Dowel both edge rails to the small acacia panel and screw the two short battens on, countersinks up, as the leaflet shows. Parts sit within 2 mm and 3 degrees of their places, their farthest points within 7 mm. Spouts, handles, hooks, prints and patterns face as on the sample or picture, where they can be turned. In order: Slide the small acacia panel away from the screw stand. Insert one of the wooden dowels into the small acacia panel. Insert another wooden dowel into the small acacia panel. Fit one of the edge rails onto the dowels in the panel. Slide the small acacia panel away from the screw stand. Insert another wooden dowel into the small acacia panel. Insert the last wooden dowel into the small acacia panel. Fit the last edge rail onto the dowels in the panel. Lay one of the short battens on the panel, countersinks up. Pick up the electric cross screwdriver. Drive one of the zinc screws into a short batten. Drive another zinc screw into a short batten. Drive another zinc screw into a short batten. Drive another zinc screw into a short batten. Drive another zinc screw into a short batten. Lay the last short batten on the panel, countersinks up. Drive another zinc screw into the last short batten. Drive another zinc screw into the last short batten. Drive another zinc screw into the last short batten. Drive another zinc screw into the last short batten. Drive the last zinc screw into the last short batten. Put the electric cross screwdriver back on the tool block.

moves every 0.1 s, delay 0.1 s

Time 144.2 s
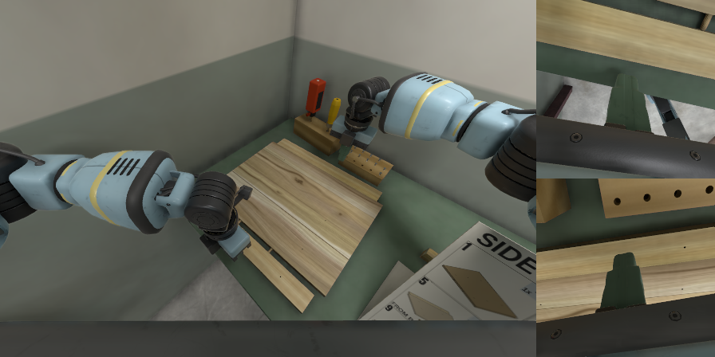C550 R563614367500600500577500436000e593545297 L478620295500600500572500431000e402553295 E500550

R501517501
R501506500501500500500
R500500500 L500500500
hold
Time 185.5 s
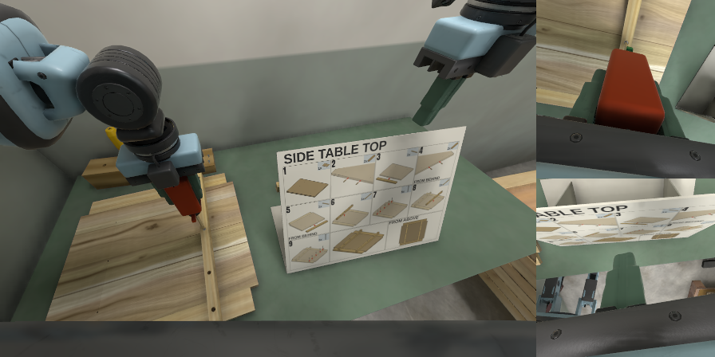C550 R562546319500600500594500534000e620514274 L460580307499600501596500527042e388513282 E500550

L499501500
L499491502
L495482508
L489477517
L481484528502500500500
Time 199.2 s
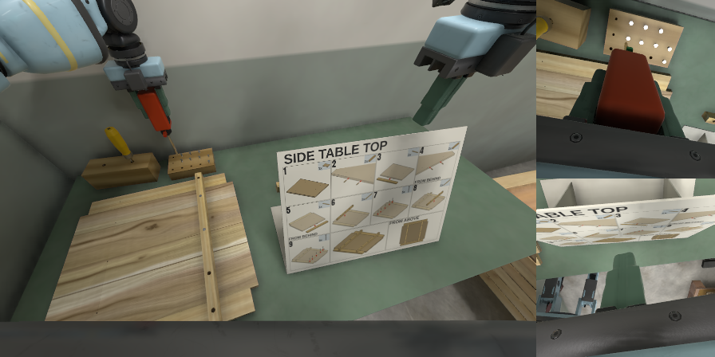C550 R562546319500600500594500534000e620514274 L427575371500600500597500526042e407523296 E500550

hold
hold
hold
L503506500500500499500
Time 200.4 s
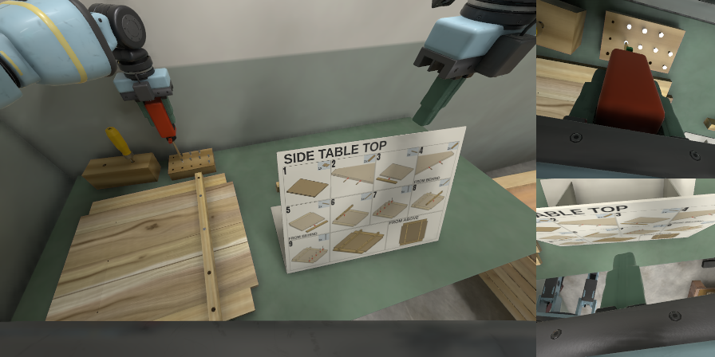C550 R562546319500600500594500534000e620514274 L428580371500600500597500526042e407526297 E500550

L500479501
L500469501
L501470499
L501482499
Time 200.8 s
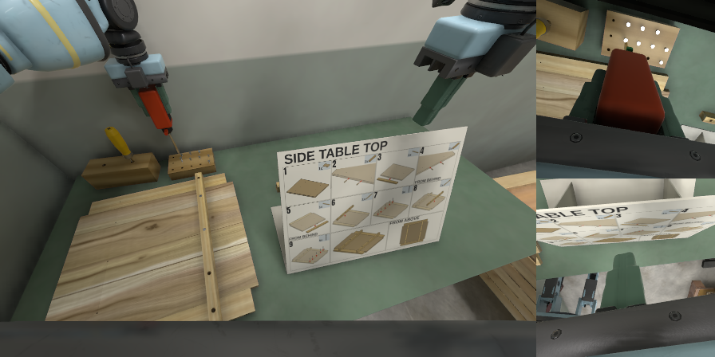C550 R562546319500600500594500534000e620514274 L428571371500600500597500525042e409523296 E500550

L500493500
hold
hold
L498513500
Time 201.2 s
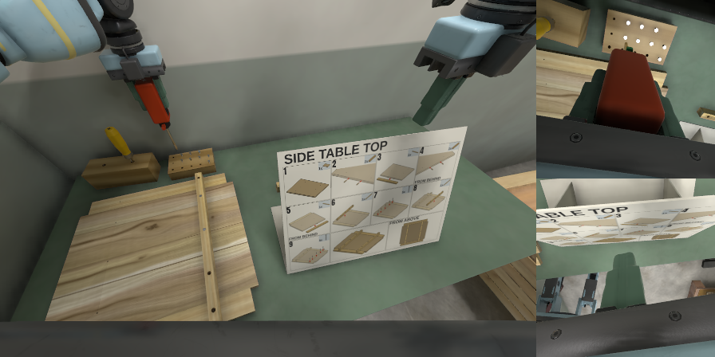C550 R562546319500600500594500534000e620514273 L428568371500600500597500525042e410521296 E500550

L496525501
Re500500500 L496520501e497507501
Le499500500
L501498500
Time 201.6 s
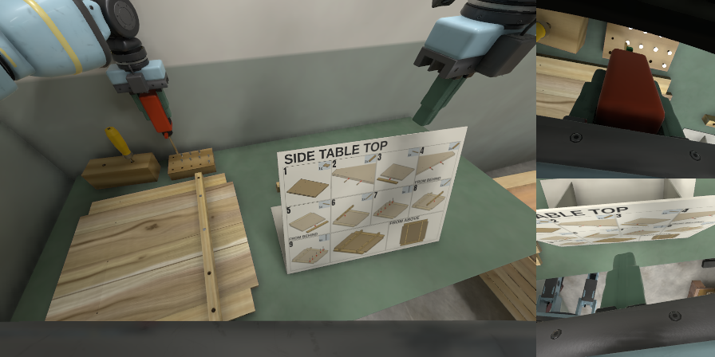C550 R562546319500600500594500534000e620514273 L427576372500600500597500526042e408524296 E500550

hold
L500500500
L502505499
L504509497
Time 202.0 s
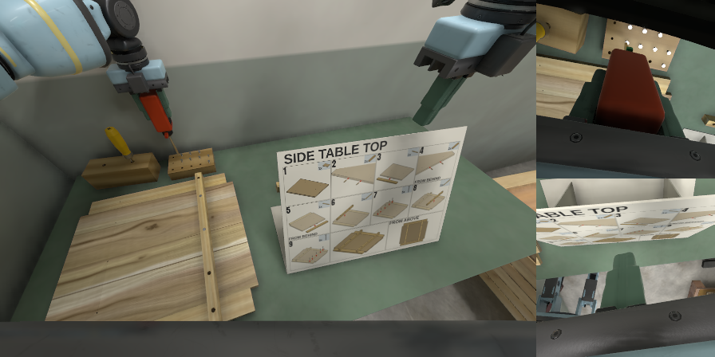C550 R562546319500600500594500534000e620514274 L427576372500600500597500525042e408524296 E500550

L503509497
L501506499
L500506500
L500507500
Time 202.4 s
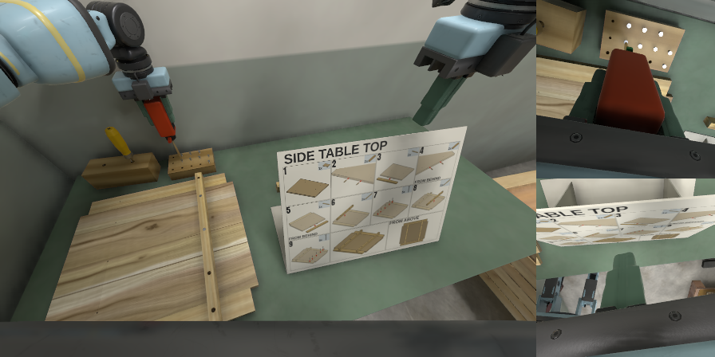C550 R562546319500600500594500534000e620514274 L428580371500600500597500525042e407526296 E500550

hold
hold
L500505500
hold
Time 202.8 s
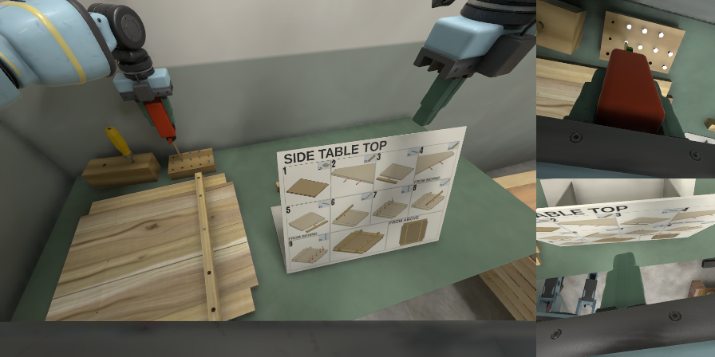C550 R562546319500600500594500534000e620514274 L428580371500600501597500526042e407526297 E500550

hold
hold
hold
hold
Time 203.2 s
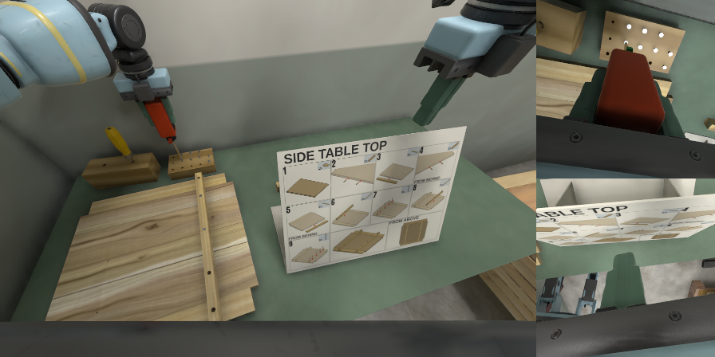C550 R562546319500600500594500534000e620514274 L428580371500600501597500526042e407526297 E500550

L500492500
L500478500
L500468500e507483499
L501470499
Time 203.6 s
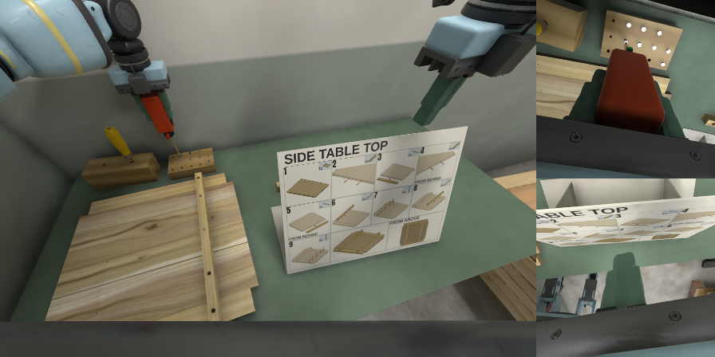C550 R562546319500600500594500534000e620514273 L428574371500600500597500526042e408525296 E500550

L501482500
L500495500
hold
hold
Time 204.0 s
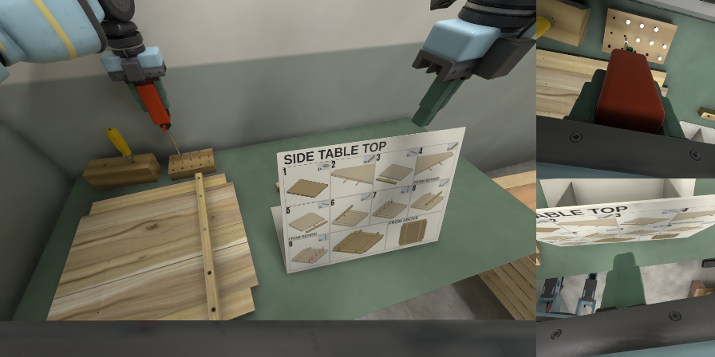C550 R562547319500600500594500534000e620514274 L428569371500600500597500525042e410521296 E500550

L513494485
L526489471
L533486463
L534489462e486483487
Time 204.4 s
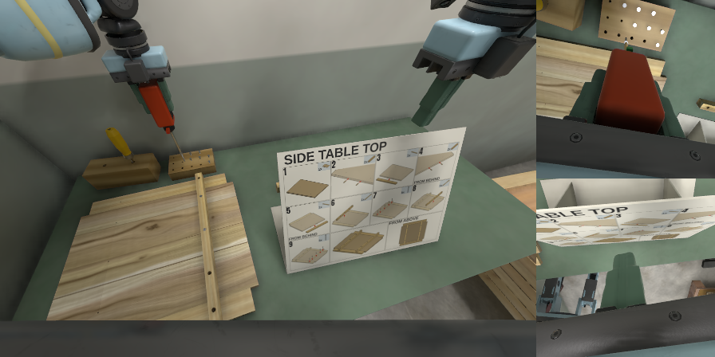C550 R562547319500600500594500534000e620514274 L435566363500600501597500525042e404518293 E500550

L528499470499500500500e492490492
L518509480e495499497
L509509491
L502504497
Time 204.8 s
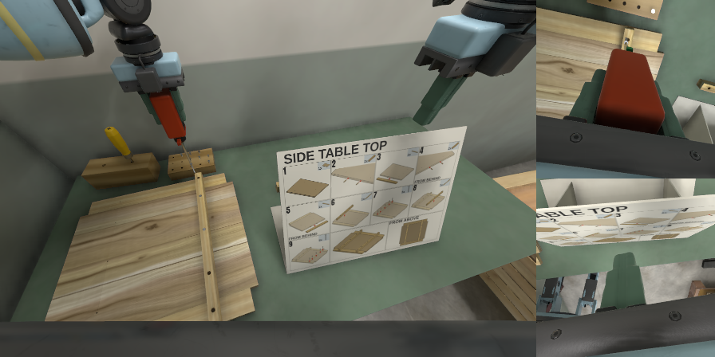C550 R562546319500600500594500534000e620514274 L445566352500600500597500525042e400514289 E500550

hold
hold
L503503499
L505508498
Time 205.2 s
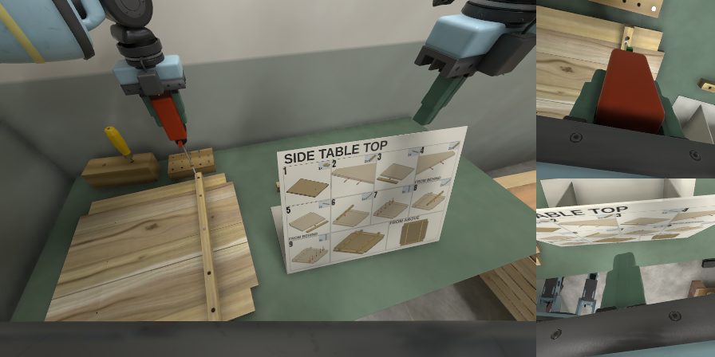C550 R562546319500600500594500534000e620514274 L446567351500600500597500526042e399514289 E500550

L504511498
L501513499
L500515500
L500516500
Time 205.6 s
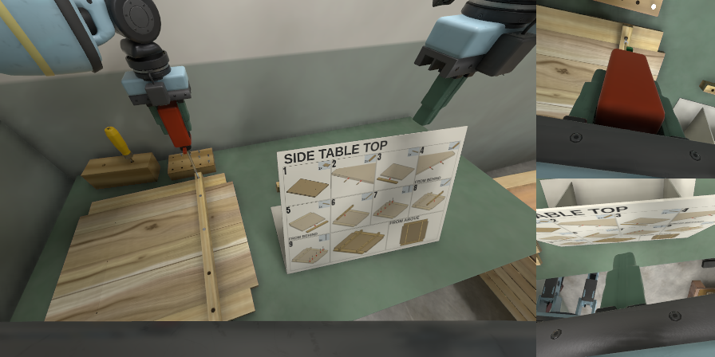C550 R562546319500600500594500534000e620514274 L447573351500600500597500525042e399516290 E500550

L500513500
L500510500
L500507499
L500507499
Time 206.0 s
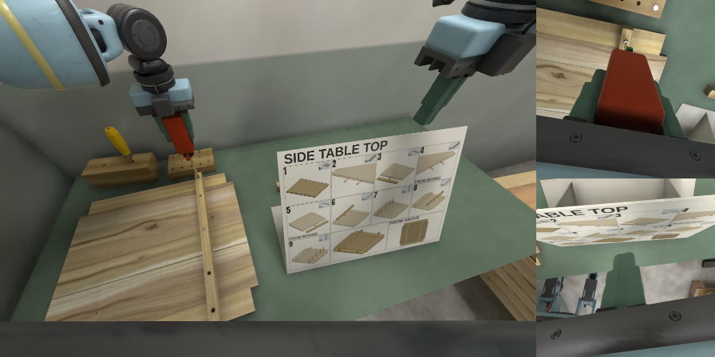C550 R562546319500600500594500534000e620514274 L447578351500600500597500525042e398519291 E500550

L500508500500500500500
hold
L500509500
hold
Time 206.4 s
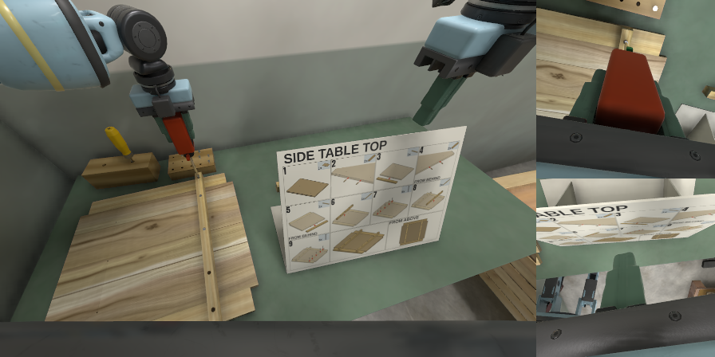C550 R562546319500600500594500534000e620514274 L447578351500600501597500526042e398519291 E500550

hold
L500509500
L500509500
L500510500
